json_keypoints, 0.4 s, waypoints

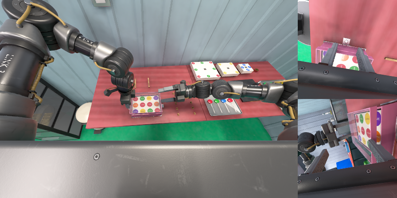R 410 -73 126, -4 97 -22, 1 -22 -97, 100. L 401 121 71, 0 7 -100, 100 5 0, 48. Base. Head 0 60. Camera 117 -1 596, 50 0 -86, 0 -100 0
{"right": {"points": [415.4, -189.6, 153.0, 409.6, -59.3, 184.4, 410.5, -86.2, 67.7]}, "left": {"points": [400.9, 112.6, 191.1, 434.4, 122.6, 71.4, 366.8, 119.3, 71.3]}, "base": [0.0, 0.0, 0.000], "head": [-0.001, 1.041]}

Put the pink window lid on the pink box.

{"right": {"points": [416.9, -190.2, 152.2, 409.0, -60.7, 186.0, 410.7, -85.2, 69.0]}, "left": {"points": [398.5, 107.2, 192.1, 431.6, 115.7, 72.2, 364.2, 111.3, 72.4]}, "base": [0.1, 0.0, 0.000]}
